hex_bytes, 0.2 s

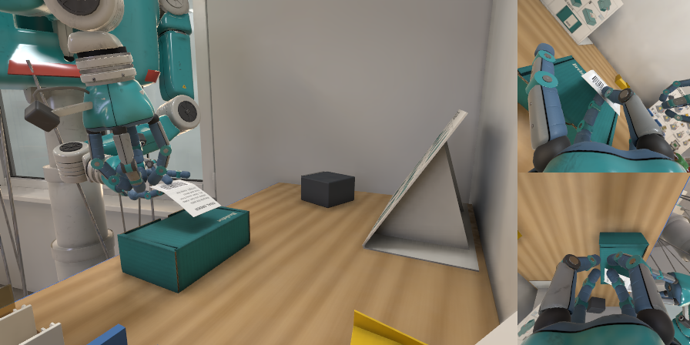R -161 88 403, 10 98 18, -26 -15 95, 17, tips 0 -15 123, 16 0 123, 0 15 123, -16 0 123. L -180 135 575, 95 17 -27, 16 -99 -5, 0, tips 0 5 123, 83 0 118, 0 -5 124, -87 0 116. Base. Camera 1057, 0 20 98, 100 2 0

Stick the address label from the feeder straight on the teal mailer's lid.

7FB804803800800800DBE80080080080080080080080080080080080080080080080280F7FFFF5800800800800800800800800800800800800800800800
